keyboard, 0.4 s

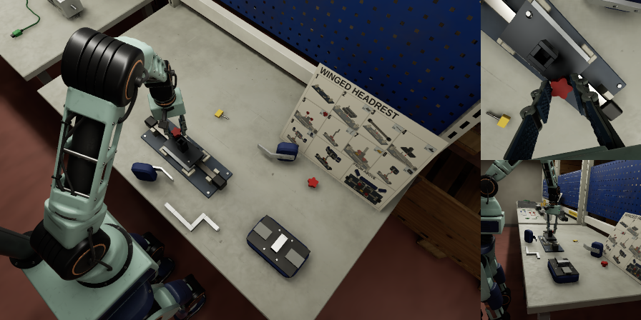R -214 895 546, -1 100 0, -96 -1 -28, 34. Base. Camera 1830, 0 90 44, 100 0 0

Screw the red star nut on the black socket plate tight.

> e37 z10
